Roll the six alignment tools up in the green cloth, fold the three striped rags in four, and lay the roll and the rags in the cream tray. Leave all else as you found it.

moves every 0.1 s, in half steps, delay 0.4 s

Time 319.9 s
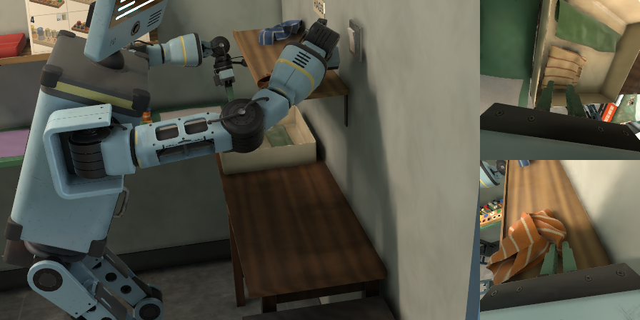C527 R538653671496567574600500504010e490648581 L478722788517591463512461409025e398666779

R494448485504508500500 L490480410488502483500e464440494
R490442483506512501500 L492482409486504482500e470462495
R486438482508516499500 L494482407486502484504e479468494
R480426478510520497500 L501480403487502487500e486480496
R479436475510524499500 L500490397487504490500e492494499
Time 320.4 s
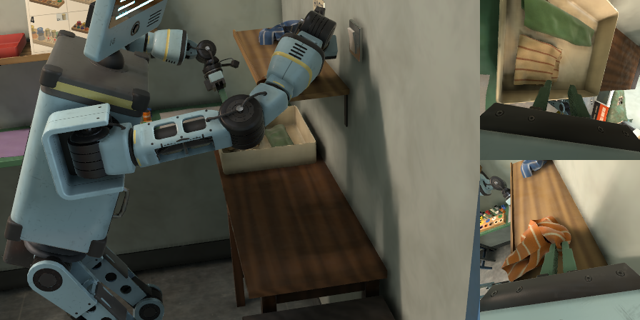C527 R537641667501565576600500499010e490643578 L474716767533583455503451413033e383646779

R475422475512526497500 L505480400487504488500
R477434473512526499500 L503488400485504490504
R477434471510526499500 L507488400485504490500
R477434471510524497500 L509486402485504488500
R475436469511526495500 L509486400483506488500
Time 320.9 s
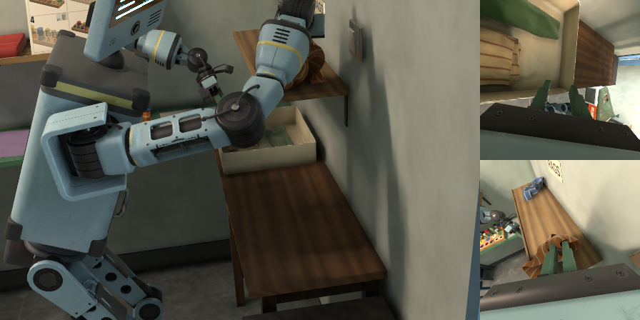C527 R531623661517557580598500479010e489638566 L473712741541572445495441419037e380642778

R476440467509526495500 L509488404483506490503
R479450471506522497500 L507490420487504492500
R486466480504516498500 L506492444491502493500
R495484489 L505496470
R498496498502502500500 L501500490498500500500
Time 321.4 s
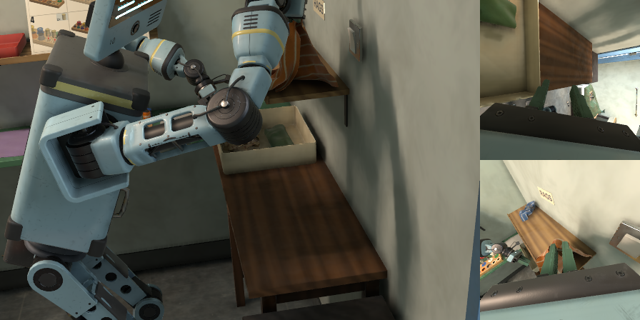C527 R525607654537550579591500458010e487632558 L475708716545560434486432428044e383646779

hold
R500500500
hold
hold
hold
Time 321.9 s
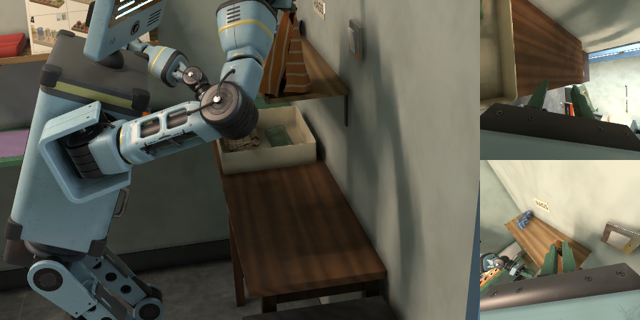C527 R523601650545547576586501449010e484627553 L476707706546555430483428433044e386653780

hold
hold
hold
hold
hold
